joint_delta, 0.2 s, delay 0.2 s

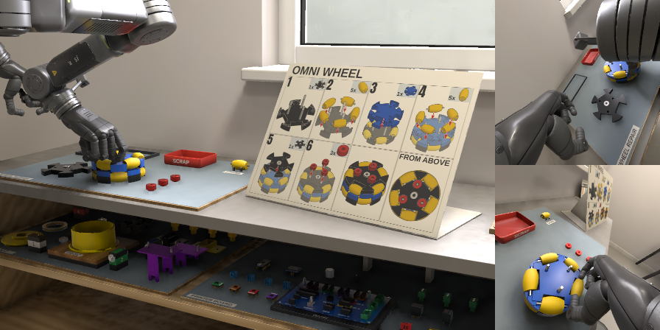R joints 92 8 -117 102 -106 103 5, 409 -84 47, 18 -2 -98, 9 -100 4, 19, tips 17 23 106, 17 70 107, 6 44 69, -10 41 61, -21 40 56. L joints 45 48 -44 128 49 -80 31, 422 153 136, 0 0 -100, -87 49 0, 14, tips 18 -27 107, 17 -67 108, 7 -44 74, -10 -40 66, -21 -39 59. Torso joints 252. Base. Camera -662 -1024 361, 86 47 -22, 48 -88 -1

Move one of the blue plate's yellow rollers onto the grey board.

R505500503504506505500485t500508498i501493497m500500497r500500498l500500498 L500501500501500500500499t500500500i500501500m500500500r500500500l500500500 B500500500
